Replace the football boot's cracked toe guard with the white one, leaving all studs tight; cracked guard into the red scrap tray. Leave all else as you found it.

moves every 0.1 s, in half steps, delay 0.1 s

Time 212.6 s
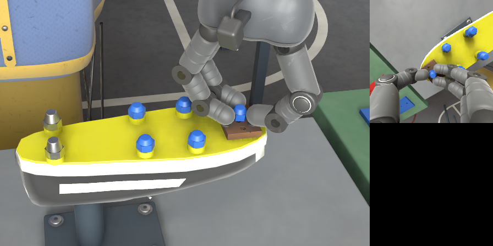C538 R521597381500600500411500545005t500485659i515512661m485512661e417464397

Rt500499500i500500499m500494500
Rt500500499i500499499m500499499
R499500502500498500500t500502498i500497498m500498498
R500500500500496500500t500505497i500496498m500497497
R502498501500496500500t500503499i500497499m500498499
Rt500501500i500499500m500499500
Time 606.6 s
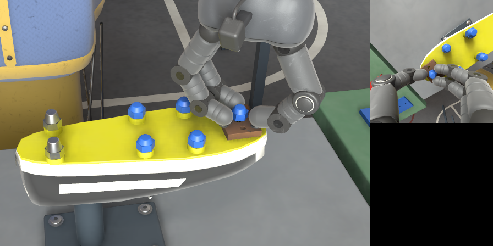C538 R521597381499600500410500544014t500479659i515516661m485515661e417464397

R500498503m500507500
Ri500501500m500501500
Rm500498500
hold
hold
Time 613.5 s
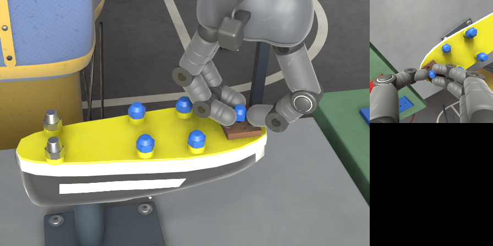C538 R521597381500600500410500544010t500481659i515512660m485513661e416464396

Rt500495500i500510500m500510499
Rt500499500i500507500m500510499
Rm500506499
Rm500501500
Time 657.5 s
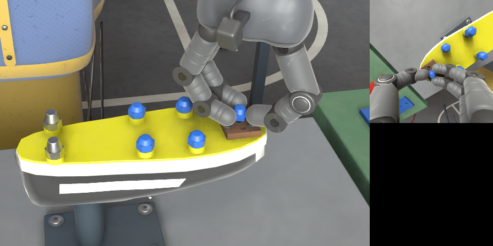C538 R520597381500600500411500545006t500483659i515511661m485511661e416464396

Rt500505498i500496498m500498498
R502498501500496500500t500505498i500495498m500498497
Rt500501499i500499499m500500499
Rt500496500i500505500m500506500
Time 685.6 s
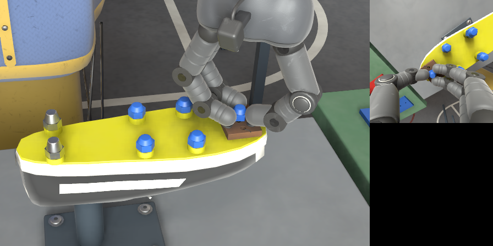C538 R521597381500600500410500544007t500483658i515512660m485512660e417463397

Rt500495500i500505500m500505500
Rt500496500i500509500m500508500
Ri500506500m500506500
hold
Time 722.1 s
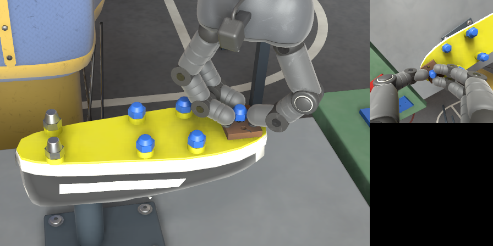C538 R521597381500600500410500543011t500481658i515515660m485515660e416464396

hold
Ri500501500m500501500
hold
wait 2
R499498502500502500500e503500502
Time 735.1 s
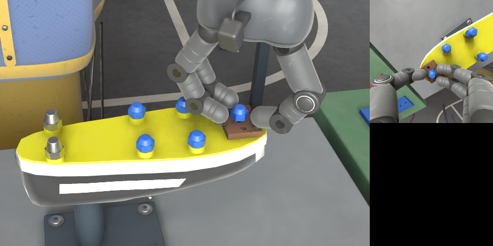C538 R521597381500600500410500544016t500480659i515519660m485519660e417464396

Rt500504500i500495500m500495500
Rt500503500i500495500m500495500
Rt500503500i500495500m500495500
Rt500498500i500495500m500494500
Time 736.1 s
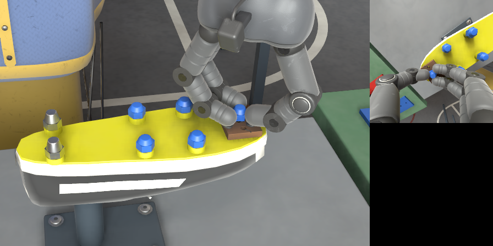C538 R521597381499600500410499544004t500486658i515511660m485512660e417463397

Rt500498501i500502500m500501501
Rt500497500i500503500m500502500
Rt500496500i500504500m500504500
Rt500495500i500505500m500505500
Rt500495500i500507500m500509500
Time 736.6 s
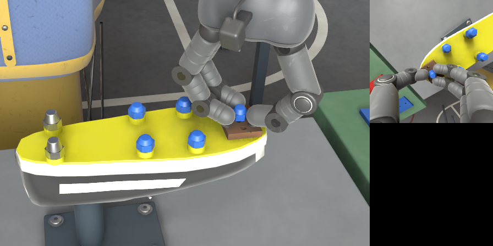C538 R521597381499600500410499544009t500482659i515514660m485514661e417463397

Rt500497500m500506499
hold
hold
hold
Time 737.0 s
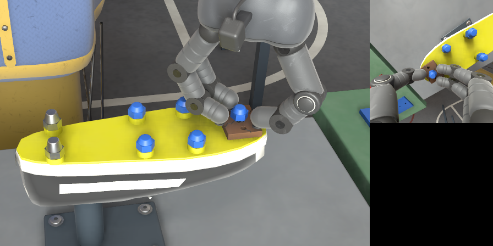C538 R521597381499600500410499544021t500478659i515521660m485520660e417463397

Rm500499500
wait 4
R500498503
R500498503498502499500t500504500i500496500m500496500
Rt500505500i500495500
Rt500505500i500495500m500495500
Rt500504500i500495500m500495500
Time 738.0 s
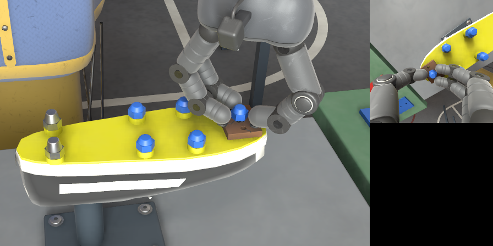C538 R521597381500600499410500544012t500482658i515516660m485517660e417463397

Rt500503500i500495500m500495500
Rt500503500i500495500m500495500
Rt500499500i500495500m500495500
Ri500500499m500495500
Rt500500499i500499500m500498500
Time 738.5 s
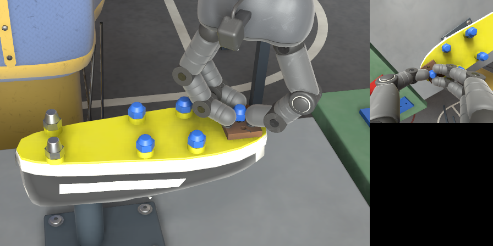C538 R520597381500600499410500544006t500483659i515512660m485511661e417463397

Rt500503499i500499499m500499499
R502498501500498500500t500505498i500497499m500498498
Rt500504498
Rt500500499i500499500m500499500
Rt500497500i500501500m500500501
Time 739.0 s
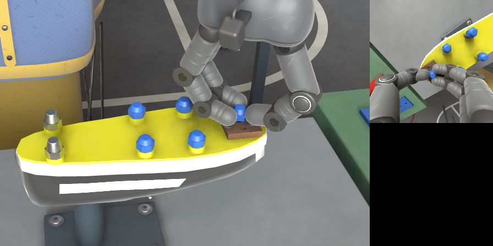C538 R521597381500600500410500544004t500485658i515511660m485511660e417463397

Rt500496500i500503500m500502500
Rt500495500i500504500m500503500
Rt500495500i500505500m500505500
Ri500508500m500510500
Ri500506499m500509499
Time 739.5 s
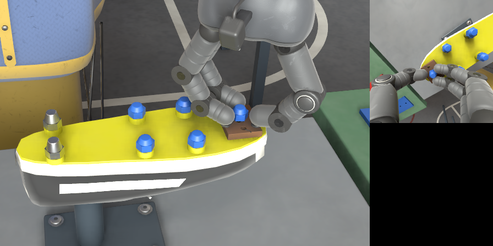C538 R521597381500600500410500544015t500479658i515516660m485515661e417463397

Rm500504499
Ri500501500
hold
Rm500499500
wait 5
R499498502500502500500t500504500i500496500m500496500
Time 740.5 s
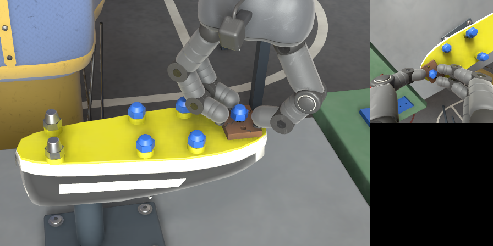C538 R521597381500600500410500544021t500477658i515521660m485521660e417463397

Rt500505500i500495500m500495500
Ri500495500m500495500
Rt500503500i500495500m500495500
Rt500503500i500495500m500495500
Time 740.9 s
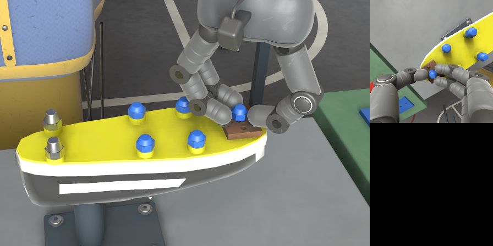C538 R521597380500600500410500544012t500482658i515516660m485516660e417463397

Rt500503500i500495500m500495500
Rt500503500i500495500m500495500
Rt500499500i500495500m500495500
Rt500499500i500499500m500497500
R500500503t500502499i500499499m500498499
R500500503500498500500t500505498i500498498m500498498
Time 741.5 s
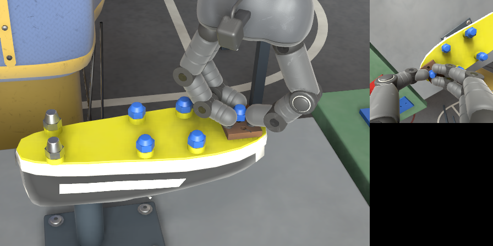C538 R520597381500600500410500544005t500483659i515511661m485511661e417463397

Rt500504498
Rt500500499i500499500m500499500
Rt500498501i500501501m500501501
Rt500496501i500503501m500502501
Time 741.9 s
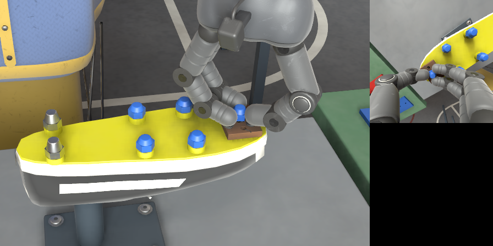C538 R521597381500600500410500544004t500484658i515510660m485511660e417463397

Rt500495500i500504500m500504500
Rt500495500i500505500m500505500
Rt500496500i500510500m500511500
Rt500499500i500508500m500510500
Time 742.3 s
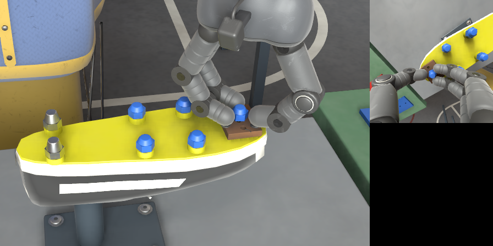C538 R521597381500600500410500544013t500479659i515514661m485514661e417463397

Ri500505499m500509499
Ri500501500
Rm500500499
Rm500497500
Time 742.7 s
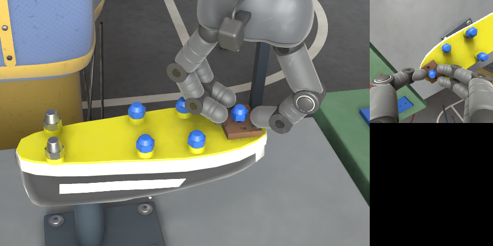C538 R521597381500600500410500544023t500478659i515521660m485525660e417463397

Rm500496501
hold
Rm500498500
hold
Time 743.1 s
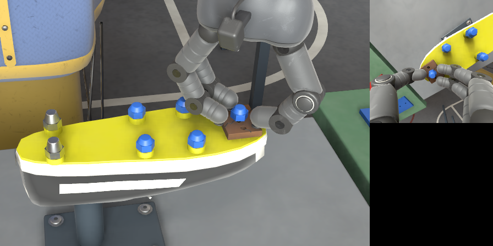C538 R521597381500600500410500544021t500478659i515521660m485521660e417463397

hold
R500498500
R500496500500502500500t500504500i500495500m500496500
Rm500495500
Rt500504500i500494500m500495500
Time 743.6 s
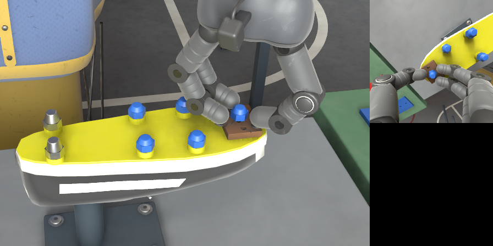C538 R521597380500600500410500544015t500481659i515518660m485518660e417463396

Rt500504500i500494500m500495500
Ri500494500m500495500
Rt500503500i500494500m500495500
Rt500499500i500494500m500495500
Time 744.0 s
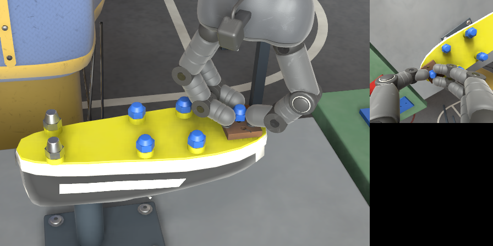C538 R521597380500600500410500544006t500484659i515511661m485513661e417463397

Ri500500499m500494499
Rt500501499i500499499m500499499
Rt500503498i500498498m500499498
R502500501500498500500t500505498i500496498m500497498
Rt500503499i500497499m500497499
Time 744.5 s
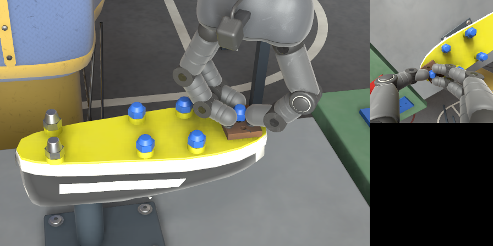C538 R521597381500600500410500544004t500485658i515510660m485512660e417463396

Rt500501500i500499500m500499500
Rt500498500i500501500m500501500
Rt500496500i500503500m500502500
Rt500495500i500504500m500504500
Rt500495500i500505500m500505500
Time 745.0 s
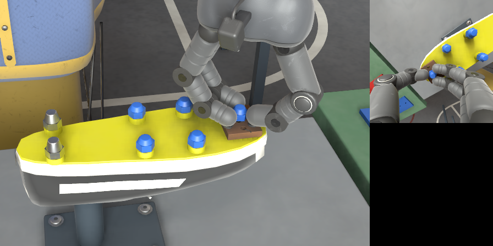C538 R521597380500600500410500544008t500482658i515512660m485513660e417463396

Rt500496500i500510500m500509500
Rt500498500i500508500m500506500
Ri500505500m500503500
Ri500501500
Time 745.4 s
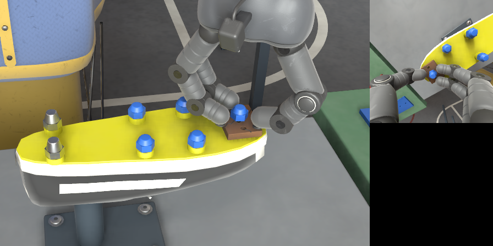C538 R521597380500600500410500544021t500478658i515521660m485521660e417464396

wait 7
R500496503500502500500t500504500i500495499m500495499
Rt500505500
Rt500505500i500495500m500495500
Rt500504500i500495500m500495500
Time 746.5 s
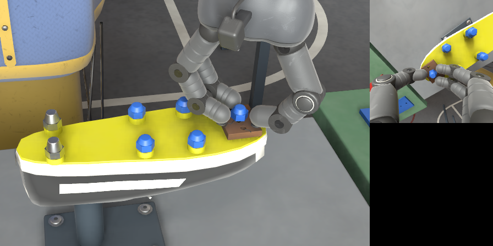C538 R521597381500600500410500544015t500481658i515518660m485518660e417464396

Ri500495500m500495500
Rt500503500i500495500m500495500
Rt500504500i500495500m500495500
Rt500499500i500501500m500495500
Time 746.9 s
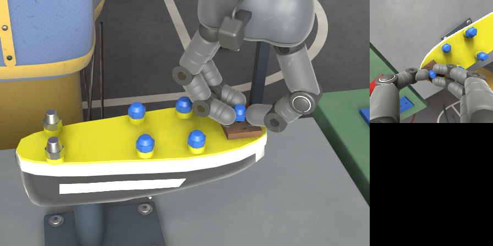C538 R521597381500600500410500544005t500485659i515512660m485512661e417464396

Rt500500499i500499500m500498500
Rt500502498i500498498m500498498
R499500502500498500500t500504498i500496498m500498498
Rt500503499i500497499
Rt500501500i500499500m500499500
Rt500498501i500502501m500501501
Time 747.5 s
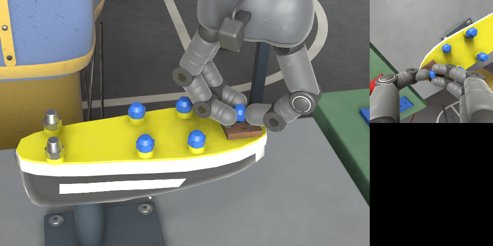C538 R521597381500600500410500544005t500484659i515511660m485512661e417463396

Rt500497500i500503500m500503501
Rt500496500i500505500m500504500
Rt500495500i500506500m500505500
Rt500496500i500507500m500509500
Rm500507500
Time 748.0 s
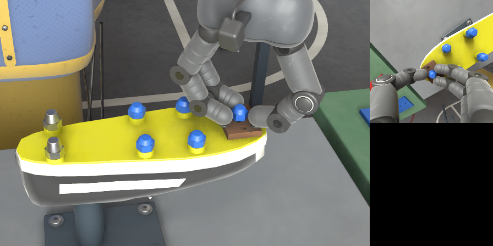C538 R521597381500600500410500544016t500479659i515518660m485517661e417464396

Rm500504500
hold
hold
hold
Rm500499499
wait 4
R500498503500502500500t500504500i500496500m500496500
Rt500505500i500495500m500495500
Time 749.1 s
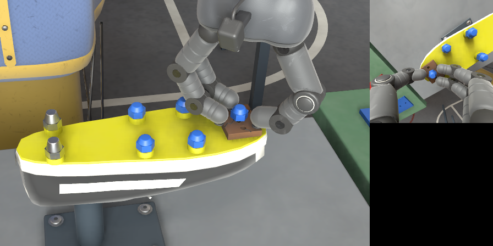C538 R520597381500600500410500544020t500478659i515521660m485520660e417464396

Ri500495500m500495500
Rt500504500i500495500m500495500
Rt500503500i500495500m500495500
Rt500503500i500495500m500495500
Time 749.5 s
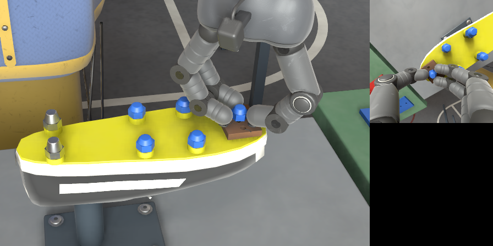C538 R521597381500600500410500544008t500484659i515514660m485514660e417464396

Rt500498500i500495500m500495500
Ri500500499m500495500
Rt500501499i500499499m500499499
R502498501t500504498i500498498m500499498
R502498501500498500500t500506498i500496499m500498498
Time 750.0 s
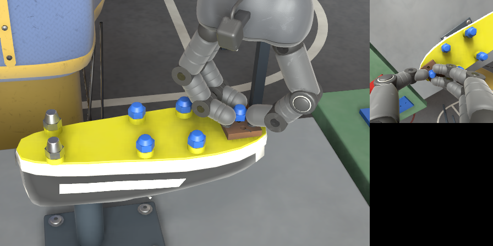C538 R521597381500600500410500544005t500484658i515512660m485511660e417464396

Rt500503499i500498499m500498499
Rt500499500i500499500m500499500
Rt500497500i500501500m500501500
Rt500496500i500503500m500502500
Rt500496500i500504500m500503500
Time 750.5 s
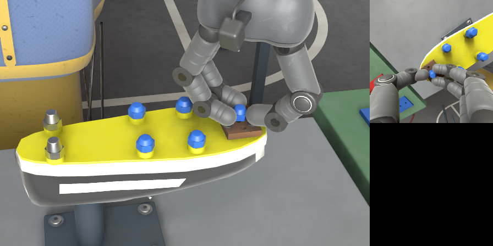C538 R521597381500600500410500544008t500482658i515512660m485512660e417464396

Rt500495500i500505500m500504500
Ri500508500m500509500
Rt500498500i500506500
Rm500504500
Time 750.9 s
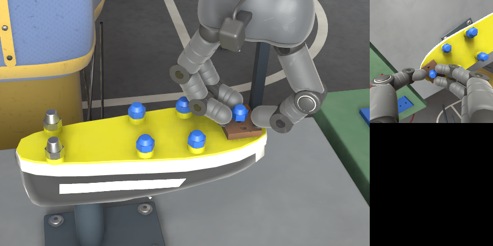C538 R521597381500600500410500544020t500478658i515520660m485520660e417464396

Ri500501500
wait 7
R499498502500502500500t500505500i500495500m500495500
hold
Rt500505500i500495500m500495500
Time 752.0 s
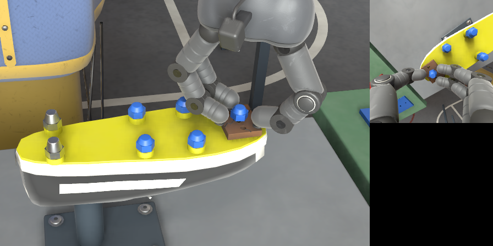C538 R521597381500600500410500544016t500480658i515519660m485519660e417464396

Rt500503501i500495500m500495500
Rt500503501i500495500m500495500
Rt500503500i500495500m500495500
Rt500499500i500495500m500494500
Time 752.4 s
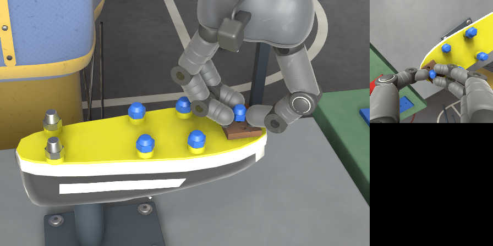C538 R521597381500600500410500544008t500484659i515513660m485514661e417464396

Ri500499499m500494499
Rt500502498i500499498m500498498
Rt500505497i500498498
R502498501500498500500t500506497i500497498m500498497
Rt500503499i500498500m500498499
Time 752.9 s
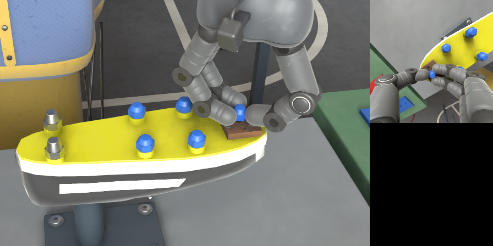C538 R521597381500600500410500544004t500485658i515511660m485512660e417464396

Rt500500501i500499500m500499500
Rt500498500i500501500m500500501
Rt500496500i500502500m500502500
Rt500495500i500504500m500503500
Rt500495500i500505500m500504500
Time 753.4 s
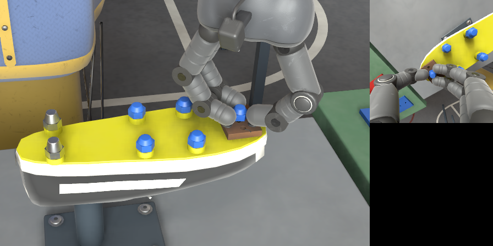C538 R521597381500600500410500544010t500481659i515513660m485513661e417464396

Rt500496500i500509500m500509499
Rt500498500i500506500
Rm500504499
Rm500501500
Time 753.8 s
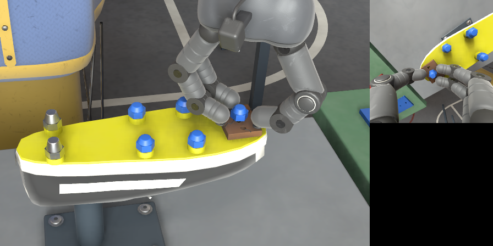C538 R521597381500600500410500544021t500478659i515520660m485521660e417464396

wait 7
R499498502498502499500t500505500i500496500m500496500
Rt500506500i500495500m500495500
Ri500495500m500495500
R500498503t500504500i500495500m500495500
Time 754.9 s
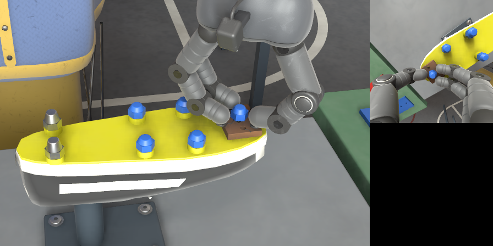C538 R520597381500600500410501544013t500482659i515517660m485517660e416464396

Rt500503500i500495500m500495500
Rt500498500i500495500m500495500
Ri500495500m500495500
Ri500499500m500495500
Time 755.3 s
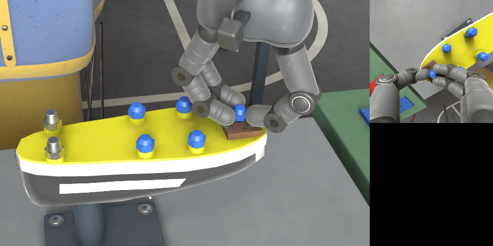C538 R521597381500600500410500544007t500483659i515512660m485513660e416464396

Rm500494500
Rt500503499i500498499m500499499
R502498501500498500500t500505498i500497498m500498498
Rt500505498i500496498m500498497
Rt500502498i500500498m500500498
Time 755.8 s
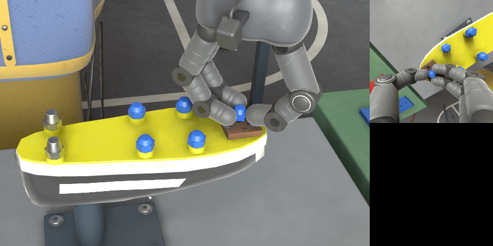C538 R520597381501600500410501544004t500484658i515511660m485511661e416464396

Rt500497500i500506500m500506500
Rt500494501i500509500m500509500
Rt500494501i500509500m500509500
Ri500506500
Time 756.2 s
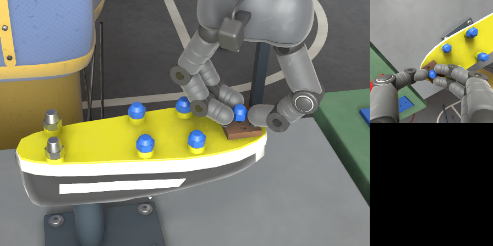C538 R521597381501600500410501544014t500481658i515517660m485517660e416464396

Rm500502500
Ri500501500
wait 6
R499498502500502500500
Rt500505500i500496500m500496500
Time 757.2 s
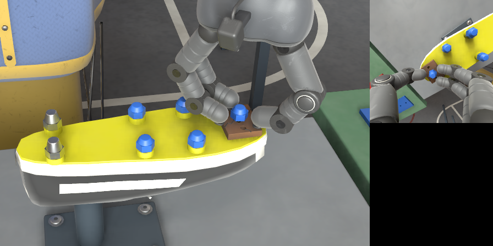C538 R521597381500600500410500544021t500478659i515521660m485521660e416464396

R500498503500502500500i500495500m500495500
R500498503t500505500m500495500
Rt500504500i500495500m500495500
Rt500503500i500495500m500495500
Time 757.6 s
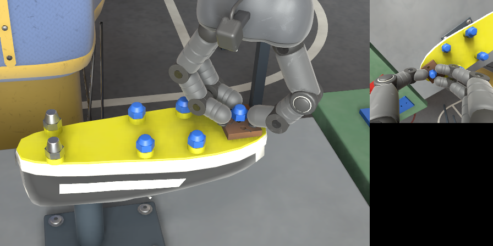C538 R521597381500600500411500545012t500482659i515517660m485516660e416464396

Rt500503500i500495500m500495500
Rt500498500i500495500m500495500
Ri500499500m500495500
Rt500501499m500499499
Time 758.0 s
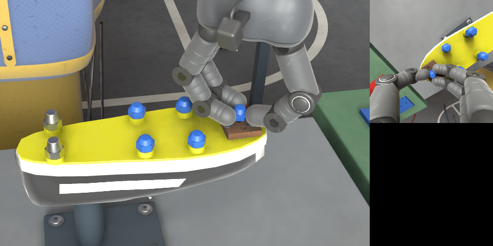C538 R520597381500600500411500545006t500483659i515511660m485511661e416464396

R502498501500498500500t500504498i500499499m500499498
Rt500506497i500497498m500497497
R499498502499498502500t500503499i500498499m500497499
Rt500499500i500499500m500499500
Rt500497501i500501501m500501501
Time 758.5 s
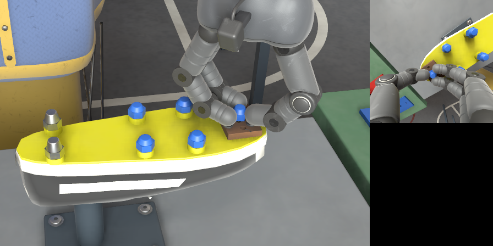C538 R521597381500600500410500543004t500485658i515511660m485511660e417463397

Rt500496500i500503500m500502500
Rt500496500i500504500m500504500
Rt500495500i500505500m500505500
Ri500507500m500509500
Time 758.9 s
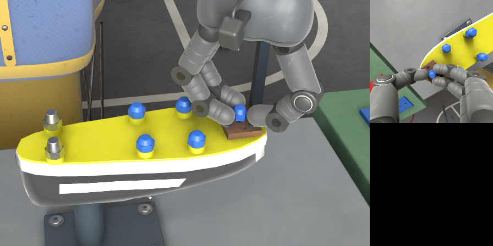C538 R520597381500600500410500544010t500481659i515514660m485513660e417463397

Rt500498500
R500498503m500504500
hold
hold
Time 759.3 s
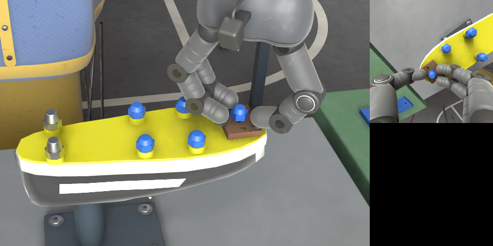C538 R520597381500600500410500544021t500478659i515520660m485521661e417463397

hold
R500498503500502500500t500506500i500496500m500495500
Ri500495500
R500498503500502500500t500506500i500495500m500494500
Rt500504500i500495500m500494500
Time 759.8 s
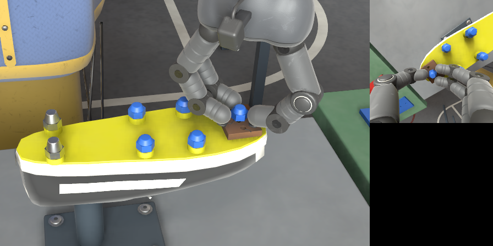C538 R521597381500600500410500544012t500482659i515517660m485517661e417464396

Rt500503500i500495500m500494500
Rt500498500i500495500m500494500
Ri500499500m500494500
Rt500501499i500499499m500499499
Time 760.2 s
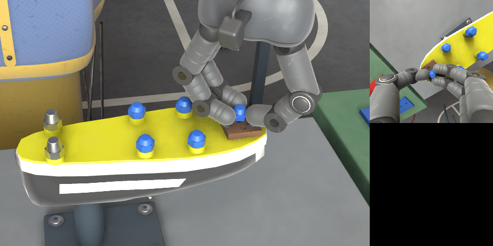C538 R521597381500600500411500545006t500483659i515512661m485511661e417464396

Rt500504498i500498498m500498498
R502498501500498500500t500505498i500497498m500498497
Ri500498499
R499498502500498500500t500502499m500498499
